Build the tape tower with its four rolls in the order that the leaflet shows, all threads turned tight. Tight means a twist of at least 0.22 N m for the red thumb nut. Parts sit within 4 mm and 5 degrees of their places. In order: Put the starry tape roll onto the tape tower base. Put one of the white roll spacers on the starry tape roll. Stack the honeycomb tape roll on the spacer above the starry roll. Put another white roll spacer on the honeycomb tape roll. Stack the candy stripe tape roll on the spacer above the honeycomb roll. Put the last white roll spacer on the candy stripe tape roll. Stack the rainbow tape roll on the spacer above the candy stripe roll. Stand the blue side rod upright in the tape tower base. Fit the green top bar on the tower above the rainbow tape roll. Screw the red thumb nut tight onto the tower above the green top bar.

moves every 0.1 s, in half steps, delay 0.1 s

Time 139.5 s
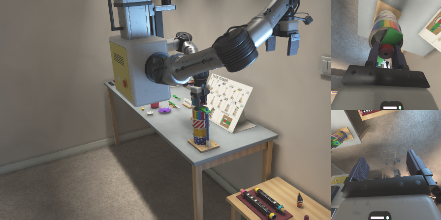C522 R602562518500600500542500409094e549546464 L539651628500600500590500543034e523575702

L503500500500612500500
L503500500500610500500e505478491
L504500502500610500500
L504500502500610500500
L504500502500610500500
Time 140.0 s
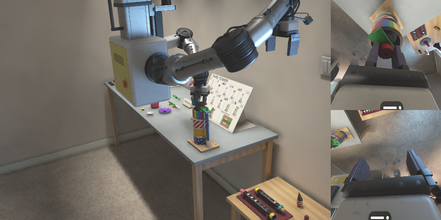C522 R602562518500600500542500409094e549546464 L539651628500600500583500444034e524570700

L506500501500610500500e506480488
L506500501500610500500
L506500501502610499500
L506500501502610499500
L506500501502608499500e506480488
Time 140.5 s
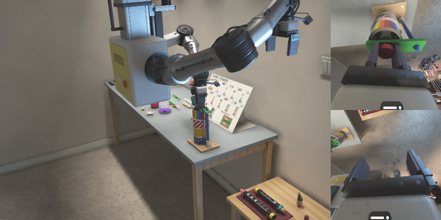C522 R602562518500600500542500409094e549546464 L539651628500600500493500400034e525565698

L506500498502588499500
L506500498500564500500
L506500498499534498500
hold
hold
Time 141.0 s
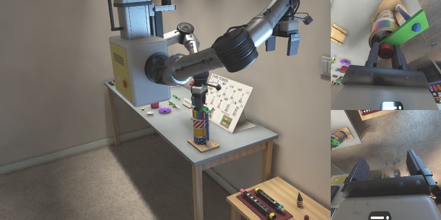C522 R602562518500600500542500409094e549546464 L539651628499600500448500415034e525563697

L506500498499502498520
hold
hold
hold
L498500501500502500500
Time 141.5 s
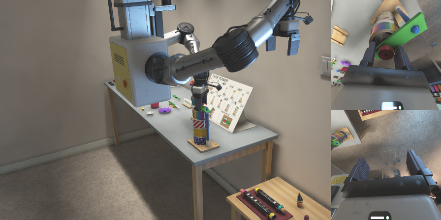C522 R602562518500600500542500409094e549546464 L540651628500600500447500415054e525563697

hold
L500500500500494500500
L500500500500466500500
L500500500500434500500
L500500500500410500500e500508500
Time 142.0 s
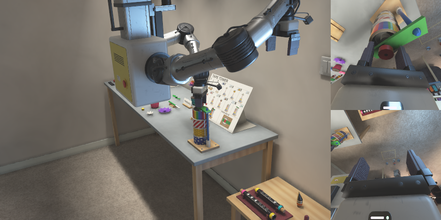C522 R602562518500600500542500409094e549546464 L539651628500600500470500405054e525564698

L500500500500396500500
L500500500500390500500
L500500500500390500500
L500500500500392500500
L500500500500392500500e498514501
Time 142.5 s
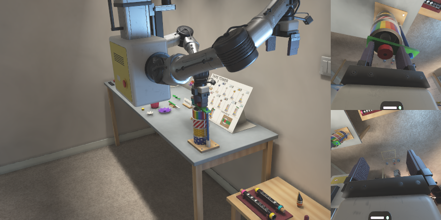C522 R602562518500600500542500409094e549546464 L539651628500600500565500424054e524569700

L500500500500390500500
L500500500500390500500
L500502500500390500500
L500500500500396500500e497518505
L500500500500414500500
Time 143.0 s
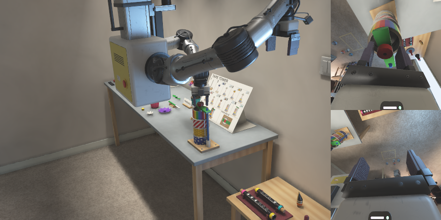C522 R602562518500600500542500409094e549546464 L539651628500600500599500515054e523574702

L502500496500438500500
L508504484500466500500
L514504469
L517506461
L519508462
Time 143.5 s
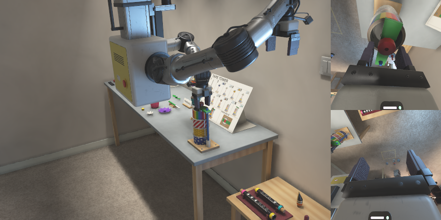C522 R602562518500600500542500409094e549546464 L542652622500600500590500543054e527577697

L515514473e519506472
L509516485
L503512495
hold
hold
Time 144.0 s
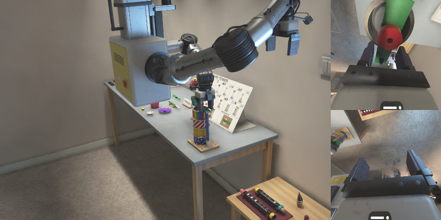C522 R602562518500600500542500409094e549546464 L544655618500600500590500543054e529578693

L500498500500500500471
hold
L500500500
hold
hold
hold
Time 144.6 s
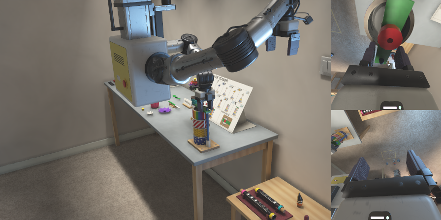C522 R602562518500600500542500409094e549546464 L544655618500600500590500543041e529578692

hold
hold
hold
L502500503500498500493
hold
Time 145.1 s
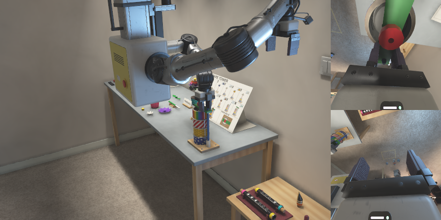C522 R602562518500600500542500409094e549546464 L544655618500600500590500543031e530578692

hold
L501500502500500500500
L501500502500500500504
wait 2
L501500502500500500515
hold
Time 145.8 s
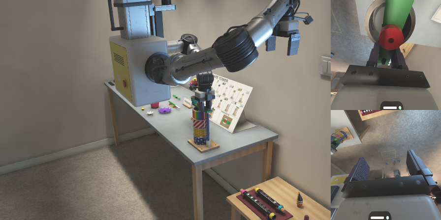C522 R602562518500600500542500409094e549546464 L544655618500600500590500543040e529579693

hold
hold
L496496511500496500500
L485488530500492500500
L478484543500488500500
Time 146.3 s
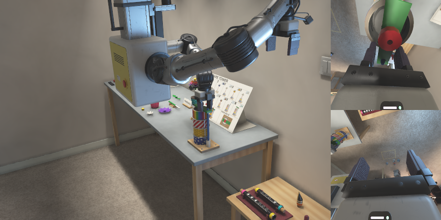C522 R602562518500600500542500409094e549546464 L543653621500600500589500546046e527578696

L479482545500488500500
L485488532500490500500
L493494513
hold
L500500500
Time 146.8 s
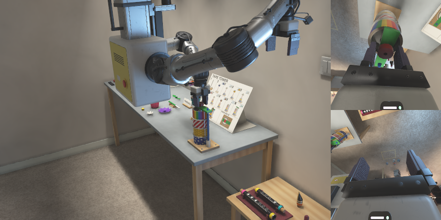C522 R602562518500600500542500409094e549546464 L539651628500600500585500552046e522576702

L500500500500500500481
hold
hold
hold
hold
hold
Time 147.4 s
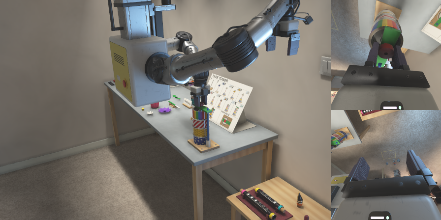C522 R602562518500600500542500409094e549546464 L539651627500600500585500552035e523576702

hold
hold
L501500502500512500490
L501500502500534500500
L501500502500548500500
L502500503500548500500e504486492
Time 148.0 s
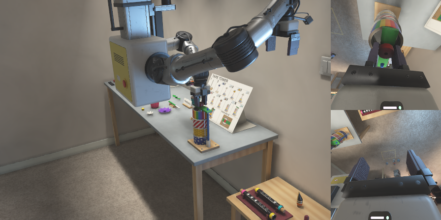C522 R602562518500600500542500409094e549546464 L539651627500600500594500535034e523575702

L502500503500536500500
hold
hold
hold
L503500500502506499516
hold
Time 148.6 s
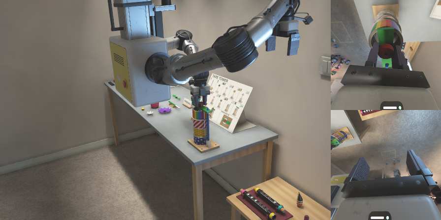C522 R602562518500600500542500409094e549546464 L539651628500600500598500522035e523573701

L503500500500504500500
hold
hold
hold
L500488500500502500540
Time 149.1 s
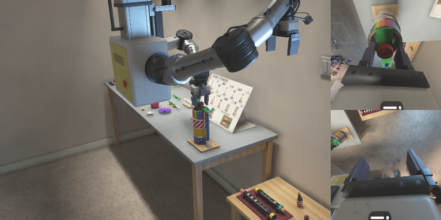C522 R602562518500600500542500409094e549546464 L539651628500600500598500520051e523573701

L500468500500502500540
L498450494500500500535
L494438482
L487438464
L482446448
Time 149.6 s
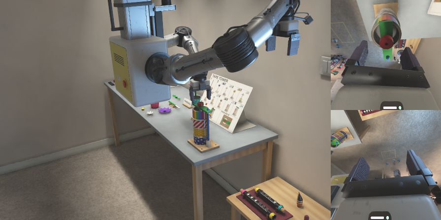C522 R602562518500600500542500409094e549546464 L538639625500600500598500520090e524565700

L481456446
L484466454
L489478470
L494492487
hold
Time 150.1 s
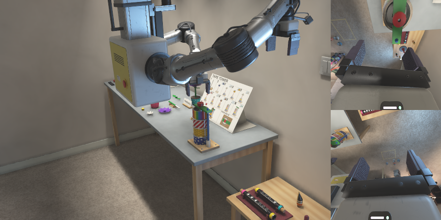C522 R602562518500600500542500409094e549546464 L534630614500600500598500519094e528560692

hold
hold
hold
hold
hold
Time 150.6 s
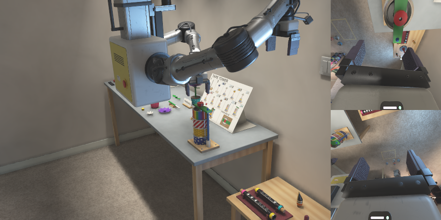C522 R602562518500600500542500409094e549546464 L534630614500600500598500519094e528560692

hold
hold
hold
hold
hold
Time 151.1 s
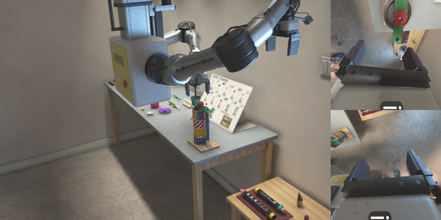C522 R602562518500600500542500409094e549546464 L534630614500600500598500519094e528560692

done
